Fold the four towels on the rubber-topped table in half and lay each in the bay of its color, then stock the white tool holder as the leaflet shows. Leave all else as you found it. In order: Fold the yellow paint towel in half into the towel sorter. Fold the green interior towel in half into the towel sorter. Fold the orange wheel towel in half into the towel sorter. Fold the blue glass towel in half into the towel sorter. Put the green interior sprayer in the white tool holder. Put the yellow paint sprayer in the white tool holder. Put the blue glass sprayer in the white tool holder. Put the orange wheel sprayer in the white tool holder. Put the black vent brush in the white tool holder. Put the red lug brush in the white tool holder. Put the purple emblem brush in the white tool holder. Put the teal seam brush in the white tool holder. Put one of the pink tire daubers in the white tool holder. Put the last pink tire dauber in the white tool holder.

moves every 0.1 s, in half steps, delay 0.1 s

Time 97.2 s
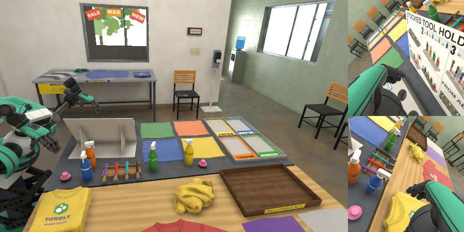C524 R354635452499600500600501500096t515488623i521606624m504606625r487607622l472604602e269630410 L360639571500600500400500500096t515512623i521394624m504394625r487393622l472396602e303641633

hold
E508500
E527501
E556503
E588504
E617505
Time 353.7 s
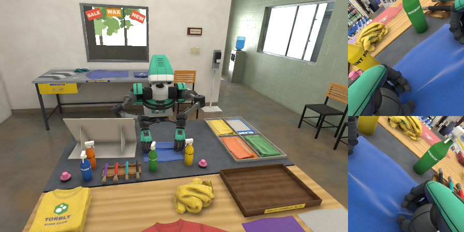C524 R464697545504600497526496404021t516533623i521567625m504570625r488568622l472570609e395662629 L509695552490599496502505600024t516468623i521432625m504427626r488432621l472430610e560643651

Rt499488502i500505500 Lt499511501
Rt499487502l500501500 Lt499511501i500497500m500503500
Rt499486502i501504500 Lt499511501i500499500
Rt499491502i500500501m500499501r500499500l500499500 Lt499506501i500502500m500504499r500501500l500501500
Rt500501500i500498500r500495500l500495500 Lt500498500m500502499r500504500l500505500
Rt500509498i500494499m500498499 Lt501487498i500507499m500504499
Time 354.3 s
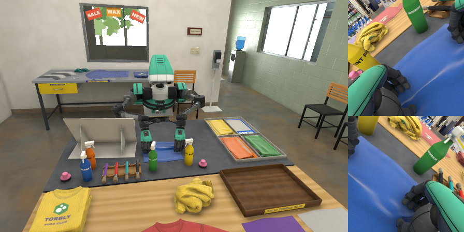C524 R464697545504600497526496403028t516528623i521572625m504571625r488571622l472573609e395661629 L509695552490599496502504600033t515475623i521428625m504427626r487429621l472427610e560643651

Rt501514497i500491498m500496499 Lt502478494i500511497m500507498
Rt500509498i500495499m500497499 Lt502477493i499511497m500509498r500502500
Rt500503500i500499500r500498500l500499500 Lt501490497i500506499r500503500l500502500
Rt499498501m500498500r500498500l500498500 Lt500502501i500500501m500507499r500503500l500503500
Rt499498501 Lt499504502l500502500
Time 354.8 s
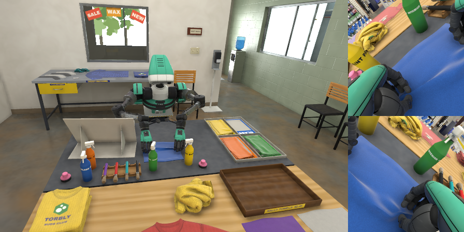C524 R464697545504600497526496404016t516536622i521566624m504569624r488566622l472568609e395662629 L509695552490599496502504600009t517457620i521439624m504428625r487434622l472432610e560643651

Rt499494502i500501501r500501500l500501500 Lt499509503i500497501m500505500r500499500l500499500
Rt499493502i500503501m500501501r500501500l501501500 Lt499513504i500495501l500498499
Rt499489502i500501501m500498501r500502500l501502500 Lt499512503i500495501m500505500r500498500l500497499
Rt499493502i500502501m500499501r500499500l500499500 Lt500502501i500500501m500501500r500502500l500502500
Rt500502500i500497500m500499500r500497500l500497500 Lt500492498i500505499m500503499
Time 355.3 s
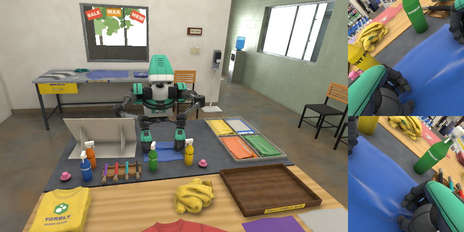C524 R464697545504600497526496403019t516533623i521566625m504569625r488567622l473569609e395662629 L509695552490599496502505600021t516467623i521434625m504428625r487433622l472431609e560643651

Rt500511497i500493498m500497498 Lt501484495i500510497m500505498
Rt501514495i500491497m500495498r500497500l500497500 Lt501483494i500509497m500506498r500502500
Rt500509497i500495498m500496499 Lt501490497i500505499m500506499
Rt500503500i500498500m500498500 Lt500495498i500503499
Rt500500501i500499500m500499500 Lt500497499r500502500l500501500
Rt500499501i499500500 Lt500500501i500501500m500504499
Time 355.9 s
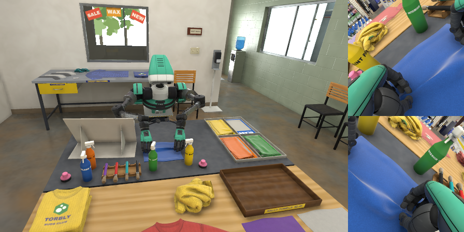C524 R464697545504600497526496404009t516540622i521562624m504567625r488563622l472564609e395662629 L509695552490599496502504600009t516458621i521441624m504428625r487436622l472435609e560643651

Rt499497501m500499500r500498500l500499500 Lt500503502i500499501m500504500
Rt499496501i500501500 Lt499504502m500503500
Rt500499500i500499500m500498500 Lt500499500i500502500m500505500r500502500l500501500
Rt500504499i500496500m500497500 Lt500495498i500503499m500506499l500502500
Rt501514495i500491498m500494499 Lt501488495i499507498m500508498
R498506502t503525488i499485495m500491497 Lt502484493i499509497m500510498
R498504502t504531483i499481492m501489496r500498499l500498500 L500508502t503474486i499515494m500513496
Rt504528484m501490496 Lt504470482i499518492m500514496r500501500
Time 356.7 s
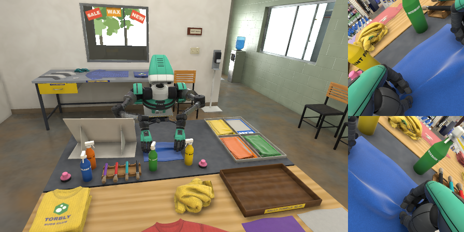C524 R464697545504600497526496404004t516543621i520561624m504563624r488561622l472563609e395662629 L509695552490599496502505600007t516457622i521441624m504430625r487439622l472437609e560643651

Rt504525486i500482493m501492497r500498500l500498500 Lt504470482r500501500l500501500
Rt504526485i500481493m500492498r500498500l500498500 L502506502t505470482i500519492m501512496r500501500
Rt504527485 Lt506469481m501512496r500501500l500501500
R500504500r500498500 Li501520491m501512496l500501500
Rt503529483i498479492m500491497r500498500l500498500 Li500521491m501512496r500502500
R498504500t503531481i497477491m500490496 L502506502t505469481l500501500
hold
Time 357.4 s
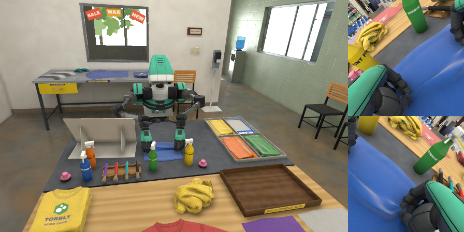C524 R464697545504600497526496404001t518545621i523561625m504560624r488557622l472559609e395661629 L509695552490599496502504600004t514456621i518441624m504433624r487441622l472439609e560643651

R498502500t504532480i498476490m501490496r500499500 L502504502m500512496
Lt507469481
Rt506532480r500499500l500499500 Ll501501500
Rt505533480m501490496r500499500 Li503522491
Lt507468481r500501500
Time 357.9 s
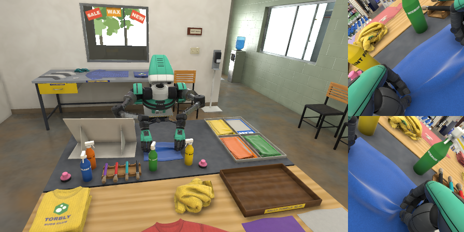C524 R464697545504600497526496404000t517545621i521561625m504559624r488556622l472558609e395661629 L509695552489599496502504600003t514456621i516441624m504434625r487442622l472440609e560643651

Ri498475489r500499500 Lt505468480m501511496l500501500
Rt504533479m500489495l500499500 Lt504473483i491519492m501508497r500502500l500502500
Rr500499500 Lm500509497
Lm500509497r500503499
Lt504473482i490519491l500501500
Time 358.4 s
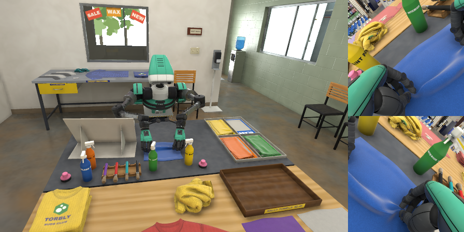C524 R464697545504600497526496403000t518545622i523561626m504559624r488555622l472556609e395661629 L509695552490599497502504600000t516450620i530445625m504439624r487443622l473442609e560643651

Lt505472482m501510496r500503500l500501500
L502502500i493521490r500502500l500501500
R498502500 Lt508474483i498523489
R498498500 L502498500e500492500
R498494500 L502494500e498488500
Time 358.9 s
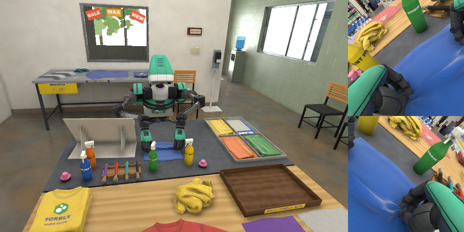C524 R464696545504600497526496404000t518545622i523561626m504559624r488554622l472556609e395661629 L509695552490599497502503600000t513448619i523444625m504439624r487445622l473443609e560643651

R500490500 L502492500t507473482
R500488502 L500488500
R500488502 L500488500
R500486500 L500486500
R500488500 L500486500
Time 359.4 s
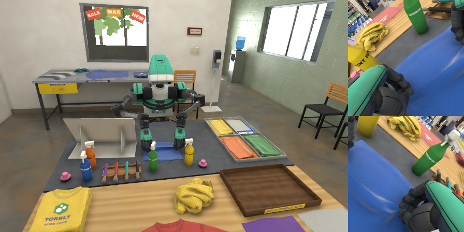C524 R464694545504600497526496403000t518545622i523561626m504558624r488554622l472556609e395660629 L509692552490599497502503600000t513448619i523444625m504438624r487446622l473443609e560641651

R500488500 L500486500
R500488500 L500488500
R500490500 L500492500
R500494502 L500494500
R500496502
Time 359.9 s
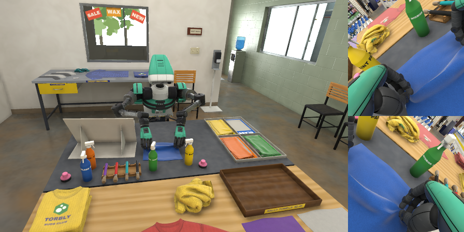C524 R464691545504600497526496403000t518545622i523561626m504558624r488554622l472556609e395659628 L509689552490599497502503600000t513448619i523444625m504438624r487446622l473443609e560640651

L500498502
R500498500
hold
hold
Rt503531481i496476490m501491496 Lt507474483
Rt501524487i497480492m501493497 Lt506482490i497517493m501510497r500499500
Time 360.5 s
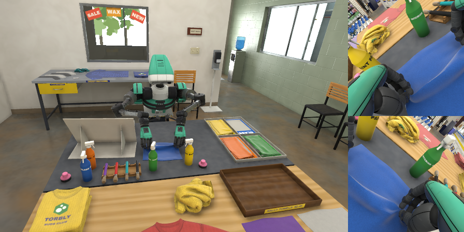C524 R464691545504600497526496403000t518545622i523561626m504558624r488554622l472556609e395659628 L509689552490599497502503600000t513448619i523444625m504438624r487446622l473443609e560640651

Rt499521490i495483494m500494498 L500500500t503502500i497506497m500505499r500496500l500497500
R500502500t498514494i494486495m500496499r500501500l500501500 Lt502515505i498498500m500502501r500495500l500495500
Rt497500499i496493498m500499500r500504500l500504500 Lt502518505i498497500m500502500r500496500l500495500
Rt497491502i498498499m500502501r500505500l501505500 Lt504518505i498498500m501503499
Rt498489502i498498499r500504500l501504500 Lt502508502
